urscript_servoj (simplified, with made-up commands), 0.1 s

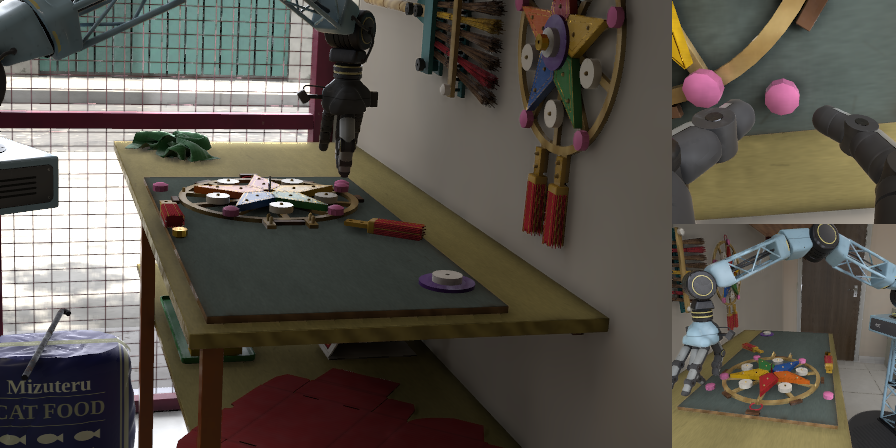R joints 7 62 26 57 -25 66 -36, 943 62 64, 0 0 -100, 62 79 0, 42, tips 0 -34 176, 30 124 157, 0 31 178, -30 124 157. Torso joints 468. Base. Camera -670 -1577 517, 68 69 -25, 72 -69 5
servoj([0.1297, 1.0773, 0.4516, 0.9876, -0.4343, 1.1577, -0.6273])
rq_move(185)
set_thumb([0.000, -0.034, 0.176])
set_index([0.030, 0.124, 0.157])
set_middle([0.000, 0.031, 0.178])
set_ring([-0.030, 0.124, 0.157])
set_torso([0.468])
set_base([0.000, 0.000, 0.0000])

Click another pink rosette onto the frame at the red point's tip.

servoj([0.1288, 1.0846, 0.4496, 0.9872, -0.4351, 1.1504, -0.6263])
set_thumb([0.000, -0.033, 0.176])
set_base([0.000, 0.000, -0.0002])
